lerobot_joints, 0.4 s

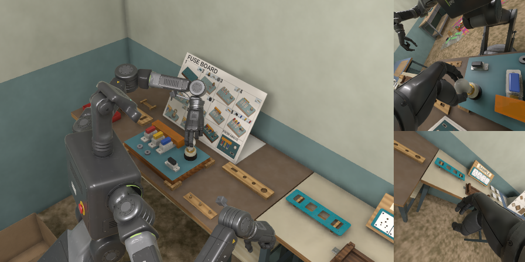R joints 122 103 -97 129 81 -75 27, 361 -416 171, 0 0 -100, 100 0 0, 28, tips 15 25 125, 24 68 125, 7 68 125, -10 41 66, -21 39 59. L joints 109 46 -103 89 136 -84 -88, 444 180 135, 0 -1 -100, 60 80 -1, 36, tips 16 -21 124, 23 -73 125, 5 -72 125, -10 -41 57, -22 -41 51. Torso joints 222. Base. Camera -204 -1044 1272, 38 69 -62, 88 -48 1
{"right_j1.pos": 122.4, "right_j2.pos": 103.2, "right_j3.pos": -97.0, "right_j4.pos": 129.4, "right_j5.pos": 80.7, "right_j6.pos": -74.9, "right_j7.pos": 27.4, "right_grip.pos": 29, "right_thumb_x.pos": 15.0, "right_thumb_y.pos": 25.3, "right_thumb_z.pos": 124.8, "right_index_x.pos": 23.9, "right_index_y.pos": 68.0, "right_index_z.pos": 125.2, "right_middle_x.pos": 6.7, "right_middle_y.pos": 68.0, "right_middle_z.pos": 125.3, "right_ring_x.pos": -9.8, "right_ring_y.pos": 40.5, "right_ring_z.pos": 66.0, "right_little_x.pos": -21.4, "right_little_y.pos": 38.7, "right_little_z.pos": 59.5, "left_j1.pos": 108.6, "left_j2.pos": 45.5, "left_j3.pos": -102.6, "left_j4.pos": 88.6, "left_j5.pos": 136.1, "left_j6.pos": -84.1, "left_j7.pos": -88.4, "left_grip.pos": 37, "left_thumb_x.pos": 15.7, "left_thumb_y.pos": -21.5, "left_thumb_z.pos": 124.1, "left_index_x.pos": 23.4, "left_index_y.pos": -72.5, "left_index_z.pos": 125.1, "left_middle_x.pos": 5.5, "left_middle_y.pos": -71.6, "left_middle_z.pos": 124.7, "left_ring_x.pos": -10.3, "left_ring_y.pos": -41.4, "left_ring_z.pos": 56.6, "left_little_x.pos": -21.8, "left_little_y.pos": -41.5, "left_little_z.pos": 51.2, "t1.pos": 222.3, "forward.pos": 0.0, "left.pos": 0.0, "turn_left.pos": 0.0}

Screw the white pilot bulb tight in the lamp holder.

{"right_j1.pos": 122.5, "right_j2.pos": 103.2, "right_j3.pos": -96.9, "right_j4.pos": 129.3, "right_j5.pos": 80.7, "right_j6.pos": -75.0, "right_j7.pos": 27.4, "right_grip.pos": 29, "right_thumb_x.pos": 15.2, "right_thumb_y.pos": 25.4, "right_thumb_z.pos": 124.8, "right_index_x.pos": 23.7, "right_index_y.pos": 68.4, "right_index_z.pos": 125.8, "right_middle_x.pos": 6.7, "right_middle_y.pos": 68.2, "right_middle_z.pos": 125.3, "right_ring_x.pos": -9.8, "right_ring_y.pos": 40.6, "right_ring_z.pos": 66.1, "right_little_x.pos": -21.2, "right_little_y.pos": 38.6, "right_little_z.pos": 59.5, "left_j1.pos": 106.5, "left_j2.pos": 34.3, "left_j3.pos": -100.9, "left_j4.pos": 80.0, "left_j5.pos": 132.0, "left_j6.pos": -104.5, "left_j7.pos": -116.9, "left_grip.pos": 22, "left_thumb_x.pos": 15.8, "left_thumb_y.pos": -28.5, "left_thumb_z.pos": 123.1, "left_index_x.pos": 23.4, "left_index_y.pos": -68.5, "left_index_z.pos": 124.5, "left_middle_x.pos": 5.5, "left_middle_y.pos": -69.0, "left_middle_z.pos": 124.1, "left_ring_x.pos": -10.2, "left_ring_y.pos": -42.4, "left_ring_z.pos": 56.1, "left_little_x.pos": -21.4, "left_little_y.pos": -41.5, "left_little_z.pos": 50.9, "t1.pos": 222.2, "forward.pos": 0.1, "left.pos": -0.1, "turn_left.pos": 0.0}
